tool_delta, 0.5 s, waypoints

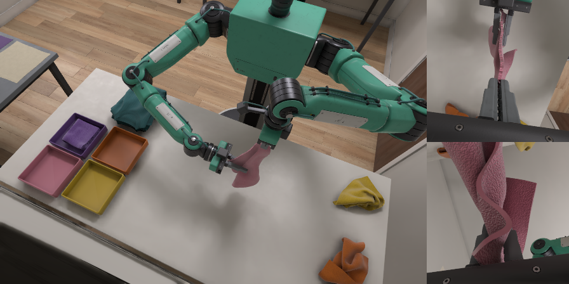R 150 844 385, 92 9 -37, 38 0 93, 13. L 180 648 373, -1 100 0, 40 0 91, 3. Base. Camera 1049, 3 86 50, 100 -4 0

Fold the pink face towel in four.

R522500481500510500499 L500500499500500500501
